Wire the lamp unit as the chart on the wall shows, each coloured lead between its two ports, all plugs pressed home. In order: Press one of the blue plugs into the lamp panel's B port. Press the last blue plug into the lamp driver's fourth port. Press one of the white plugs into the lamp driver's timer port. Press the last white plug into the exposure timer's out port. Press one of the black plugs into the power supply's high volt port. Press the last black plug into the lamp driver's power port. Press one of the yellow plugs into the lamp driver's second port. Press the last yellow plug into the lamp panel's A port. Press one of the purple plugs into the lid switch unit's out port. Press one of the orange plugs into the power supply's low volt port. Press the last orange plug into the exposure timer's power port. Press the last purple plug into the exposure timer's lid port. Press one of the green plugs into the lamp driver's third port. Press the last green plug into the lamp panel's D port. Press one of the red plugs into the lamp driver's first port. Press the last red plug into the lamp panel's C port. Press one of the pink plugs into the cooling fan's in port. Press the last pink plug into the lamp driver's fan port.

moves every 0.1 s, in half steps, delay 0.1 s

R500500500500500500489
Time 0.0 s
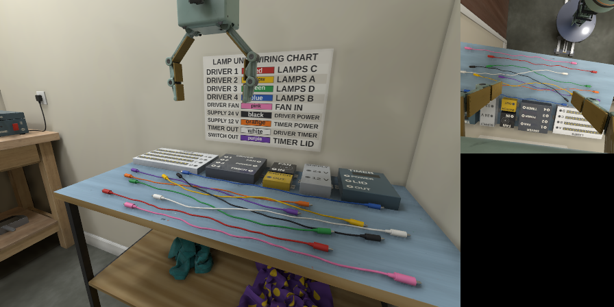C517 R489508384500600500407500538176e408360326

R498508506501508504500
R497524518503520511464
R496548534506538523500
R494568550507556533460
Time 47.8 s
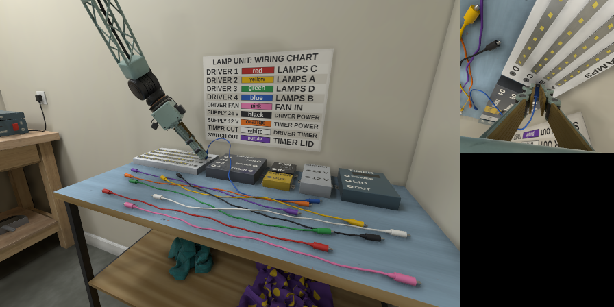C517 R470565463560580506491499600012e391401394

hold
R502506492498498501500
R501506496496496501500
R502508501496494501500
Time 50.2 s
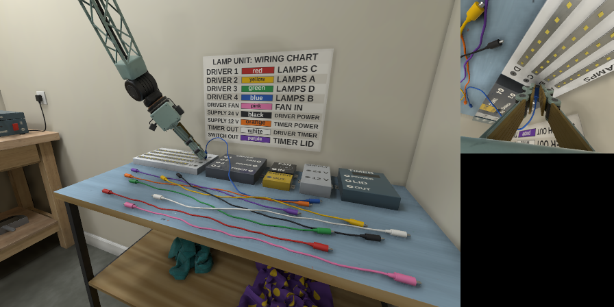C517 R469565462560579510484500599012e391400394

hold
hold
R498508499
R498510499
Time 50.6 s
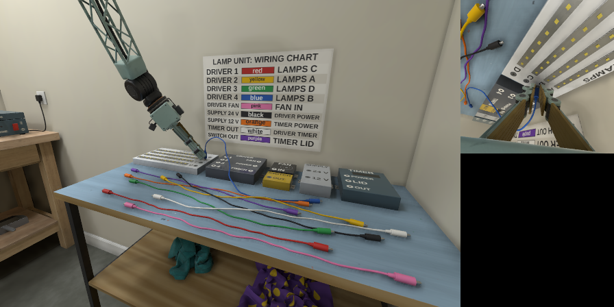C517 R469565462560579510484500599012e391400394

R498512499
R498512499
R498512499
R498514499
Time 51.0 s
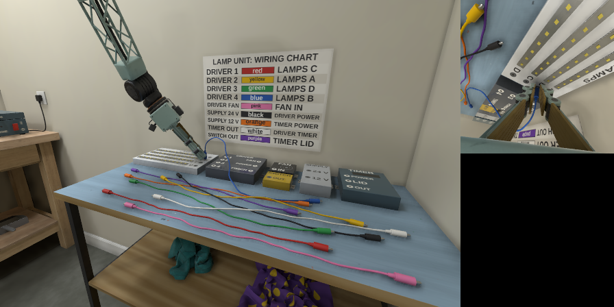C517 R469565462561579510484500599012e390401394

R500516500
R500516500
hold
R500502500500500500500
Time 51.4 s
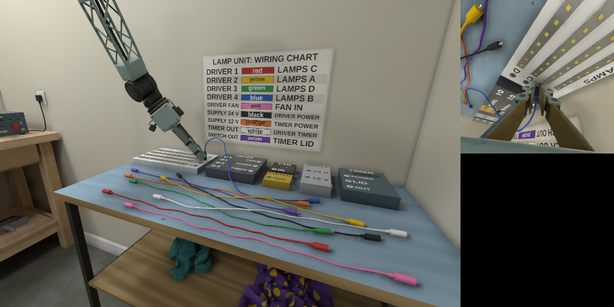C517 R469566462560580510484500599012e391401394

hold
hold
hold
hold
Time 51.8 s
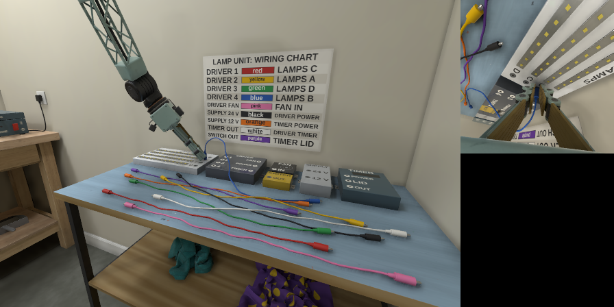C517 R469566462560579510484500599012e391401394

hold
R500500500
hold
hold
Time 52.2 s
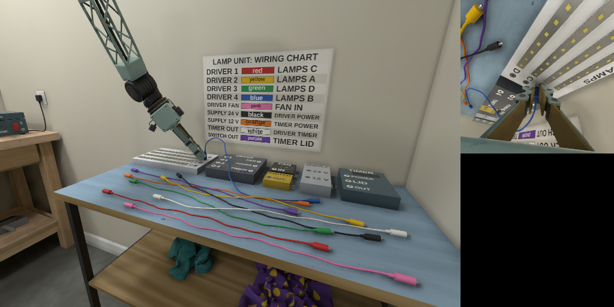C517 R469566463560579509484500599012e391401394

hold
R500500500500500500510
R500500500500500500506
hold
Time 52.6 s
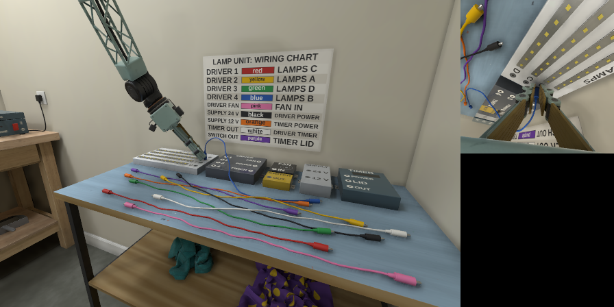C517 R469566462560579509484500599016e391401394

hold
hold
R500496500
R500494500499500502491
R501494498499500502482
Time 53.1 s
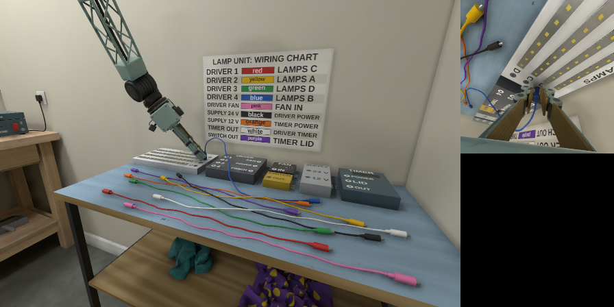C517 R469565462560579510484500599016e391400394

hold
hold
hold
hold
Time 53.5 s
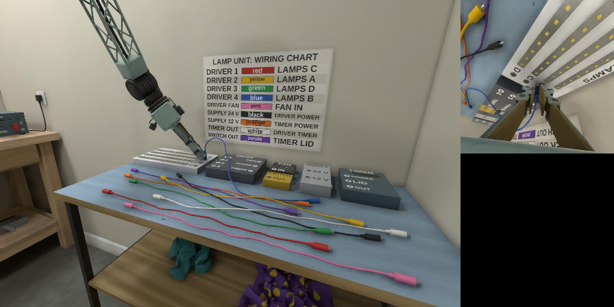C517 R469565462559580510484500599012e391400393

hold
R500500500
R500504500
R500506500
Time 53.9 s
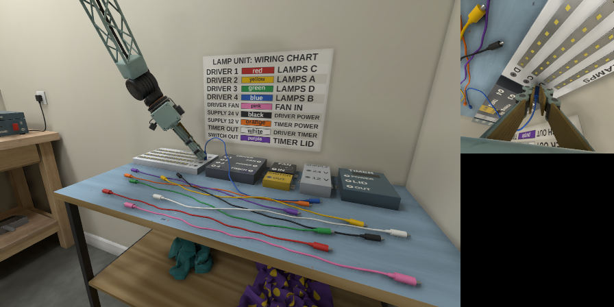C517 R469565462559580510484500599012e391400394

R500510500
R500512500
R501514498
R501514498
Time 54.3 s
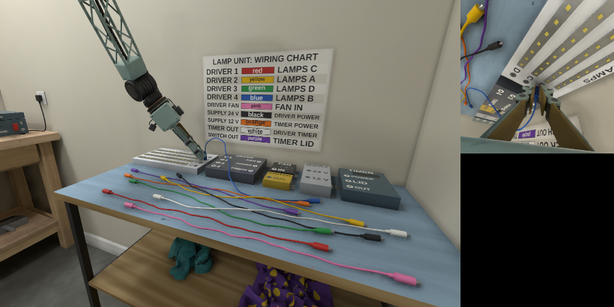C517 R469566462560579509484500599012e391401394

R501516498
R500518500
R500520500
R501522498
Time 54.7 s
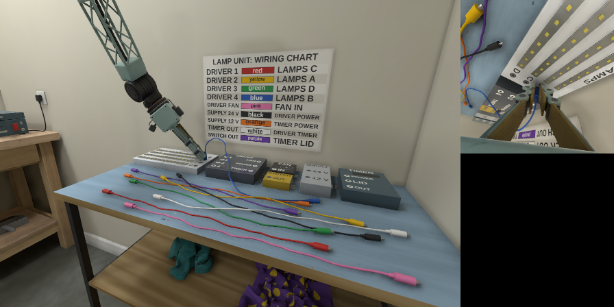C517 R469566462561579510484500599012e391401394

R500502500500500500500
R500502500499500502500
hold
hold
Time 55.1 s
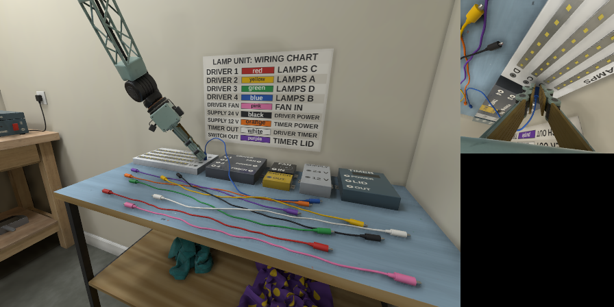C517 R469566462559580509485500599012e391401394

hold
hold
hold
R498502499499500502511
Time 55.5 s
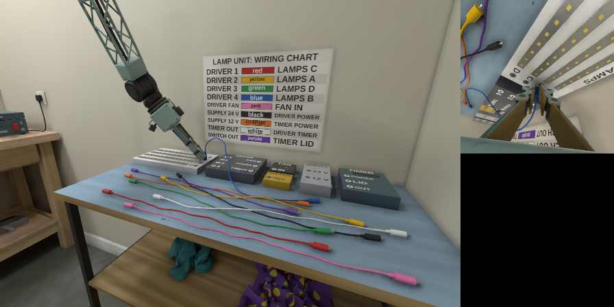C517 R469566463560580509485500599012e391401394

hold
hold
hold
R496500499
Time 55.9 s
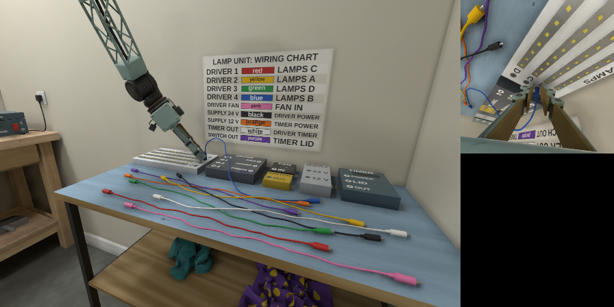C517 R469566462560580509484500599023e391401394

R486486498
R476466497
R464438494496496499500
R465418490490490497500
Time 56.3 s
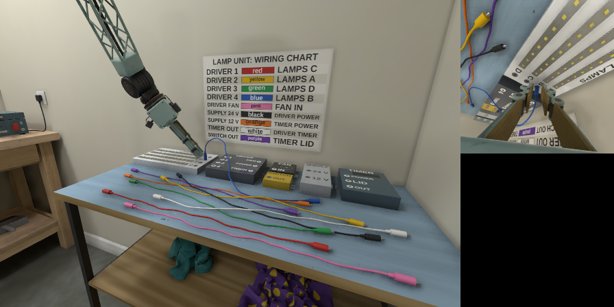C517 R464559462560579510483501598024e386395391

R479398488480478496500
R500392487469468493500
R523400480460460493500
R538416471455456491500
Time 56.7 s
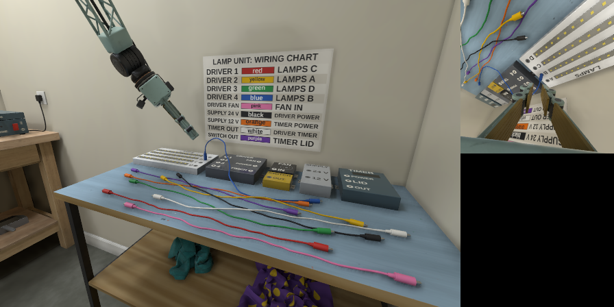C517 R463538459562578508462520590024e381382381

R560438453449450489500
R577460437443442488500
R591484424441442487500
R594500419443444488500
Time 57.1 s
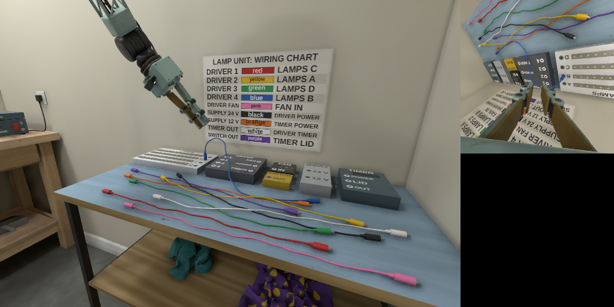C517 R478528446565576504435553554024e387377372

R592510419443446490500
R596512415441446489500
R593512417443448490500
R592514414443448490500
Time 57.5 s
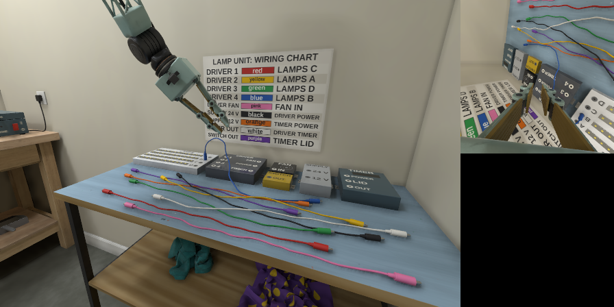C517 R497531429569573500427569499024e398378367

R592514414442450491500
R590512414440452491500
R591516416440452493500
R589522416440452493500
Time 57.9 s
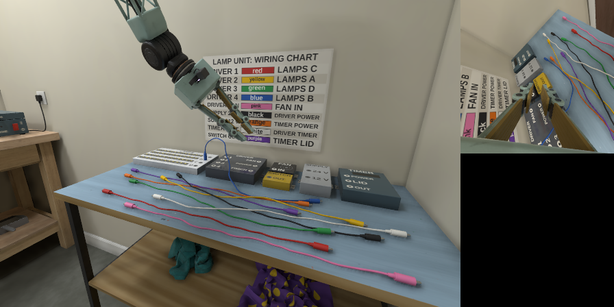C517 R516533411573569497441560445024e410380361

R584540418441454495500
R576558424441454495500
R567580436443458494500
R553596447447462495500
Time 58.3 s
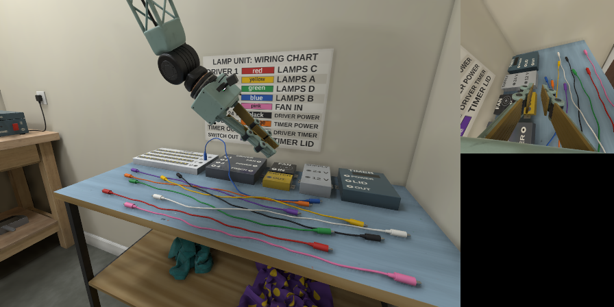C517 R532545395576565493467529410024e424389359

R538600461456468495500
R528592469464474496500
R516574480473482498500
R510552488484488499500
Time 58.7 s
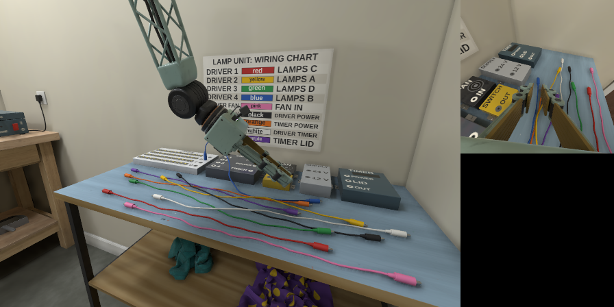C517 R539563389578562491486502401024e436404363

R504526495492494498500
hold
R500502500500500500500
hold
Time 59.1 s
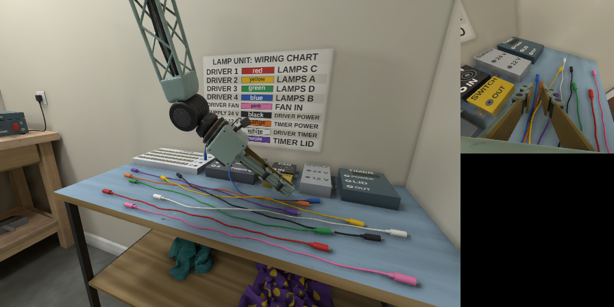C517 R540567388579561491489499401024e438407364

hold
R510500501
R523502498
R542504498
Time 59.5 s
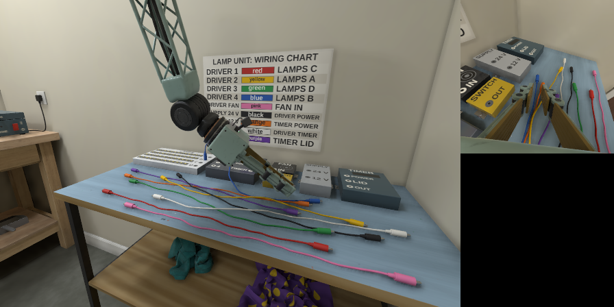C517 R542567388579561491489499401024e439408364

R559506498
R565510498502498499500
R559518496
R543520496
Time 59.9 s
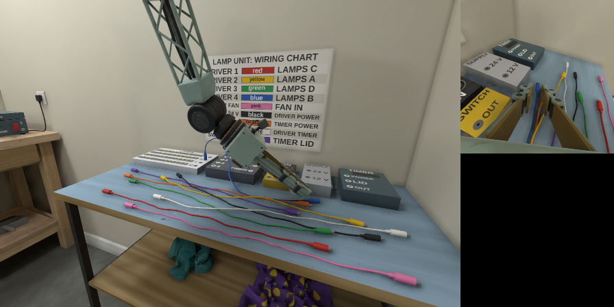C517 R554569387579561491489499401024e445413361

R525522499
R510514501
R504506501
R500504500500498500500
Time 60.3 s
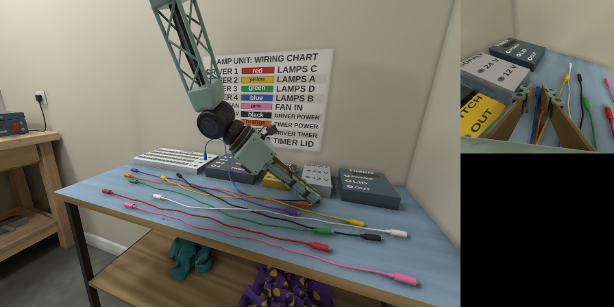C517 R558572387579561491489500401024e448416361

R500502500500498500477
R498502499
hold
hold
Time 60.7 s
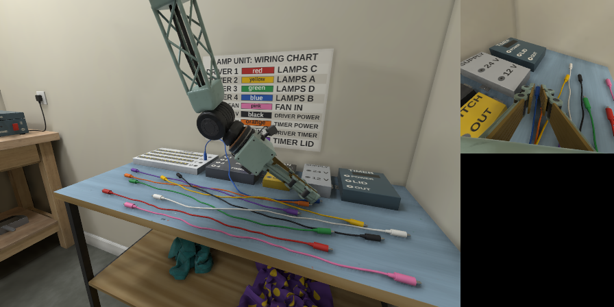C517 R558572387579561492490499400013e448416361

hold
hold
hold
R500480500
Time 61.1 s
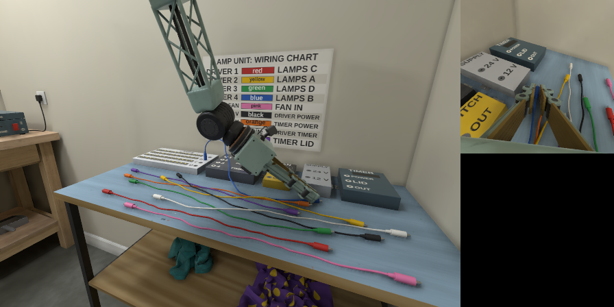C517 R558572387579561492490500400012e448416361

R498458501501500502500
R492428506503502511500
R486412511505502518500
R482410511506502523500
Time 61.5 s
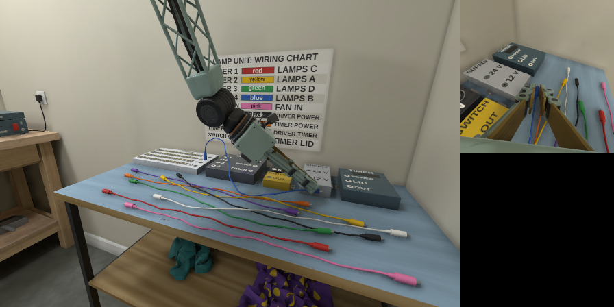C517 R556560388576565493490501401012e443405356

R482420513508502523500
R485432514508502523500
R483440516506502521500
R481446515507502519500
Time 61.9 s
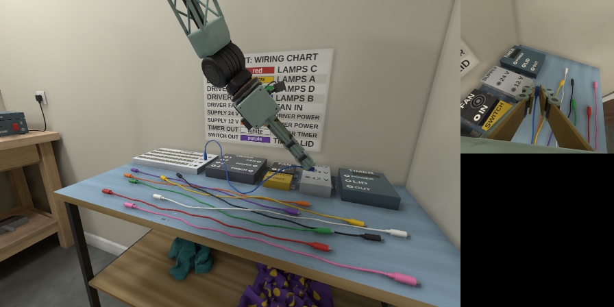C517 R553545391565576495488504401012e436391349

R478454517507502519500
R478458519506502521500
R473464521506502521500
R470468523506502521500
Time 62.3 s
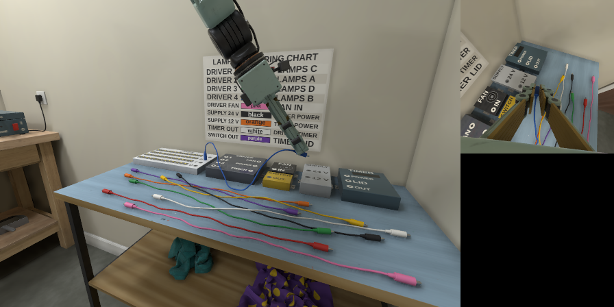C517 R548536394555583497485507401012e432385345

R464470525508502523500
R458474529509502526500
R452478536508502529500
R439480545511504534500
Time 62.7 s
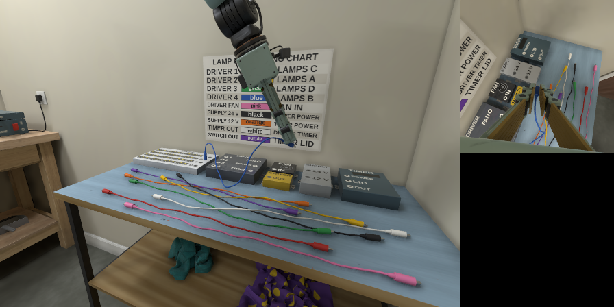C517 R540530400541591501482509402012e429382343

R427484552512504539500
R416488559514504546500
R403490570514506552500
R394492577514506558500
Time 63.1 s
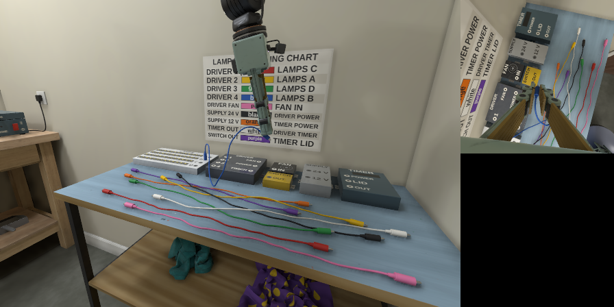C517 R523527412515599507475510404012e429383345

R389494580516506561500
R392506579517506563500
R397526574516506565500
R413556564514506565500
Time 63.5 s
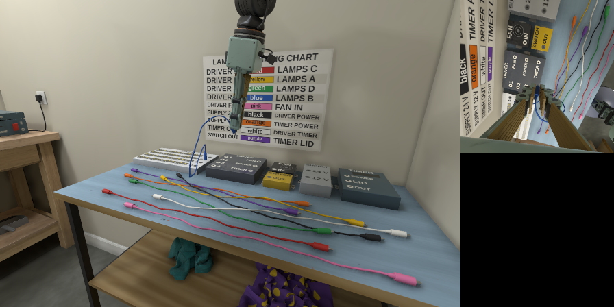C517 R500527427477596515467506406012e436393351

R438588547512506558500
R462606529511506547500
R479608515510506536500
R490594507508504523500
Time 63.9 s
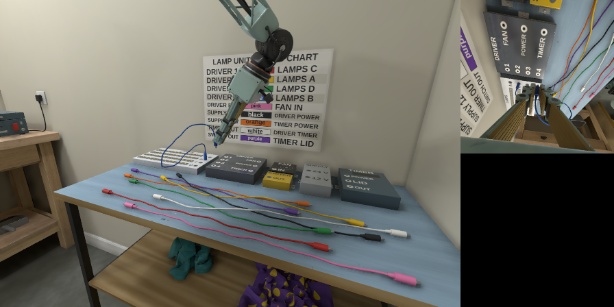C517 R491547435448583520463499407012e452418357

R495570503505504512500
R498542501
R498518499
hold
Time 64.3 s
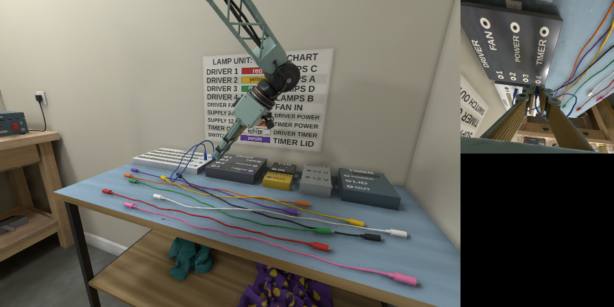C517 R491557435444579523461499408012e457426358

R500500500
hold
hold
hold
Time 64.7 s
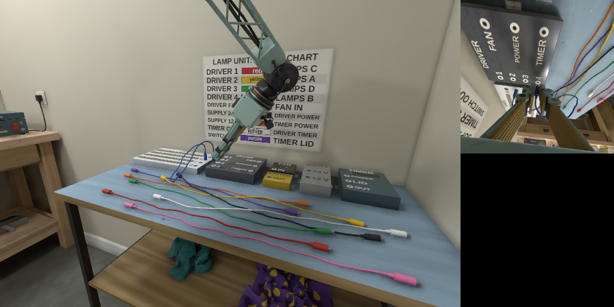C517 R490557435444580523461499408012e456426358

R498504499
R498510499
R498512501
R498512501
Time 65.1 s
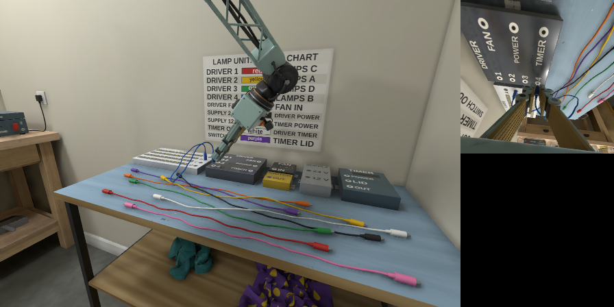C517 R490558435444580523461499408012e456426359

R498512499
R500512500
R500512500
R500514500
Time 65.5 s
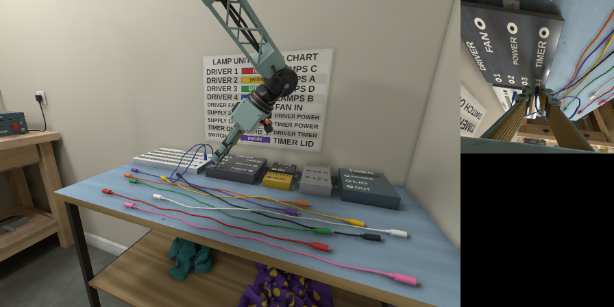C517 R490560435444579523461499408012e457428359

R500516500
R500520500
R500522500
R500520500
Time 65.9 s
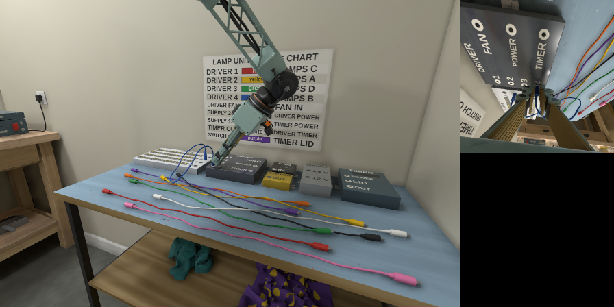C517 R490562435443579524461500408012e458430359

R500520500499500498500
R498524499
R498526499
hold
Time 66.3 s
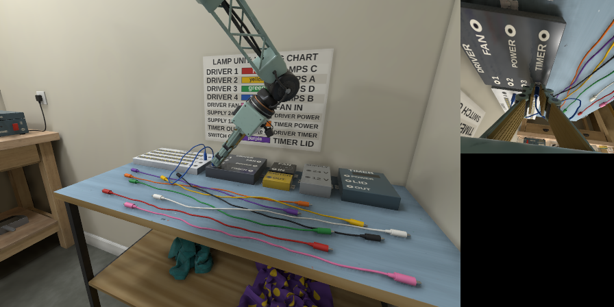C517 R490563435443579524461500408013e458430359

R500502500500500500500
R500502500498500499500
hold
hold
